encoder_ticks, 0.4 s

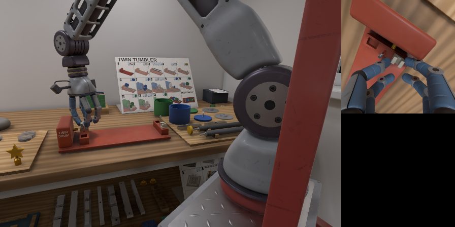R joints -9 35 97 -2 54 7, 839 79 60, -11 -5 -99, 99 6 -11, 25, tips 18 -21 147, 18 20 147, -18 16 145, -18 -15 145. Torso joints 382. Base. Camera 205 420 290, 60 -75 -28, -78 -63 3
1943,2451,3154,2020,2664,2129,25,18,-21,147,18,20,147,-18,16,145,-18,-15,145,382,0,0,2048

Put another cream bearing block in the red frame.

1957,2415,3239,2053,2534,2093,11,18,-17,145,18,16,145,-18,16,145,-18,-16,145,382,0,0,2048
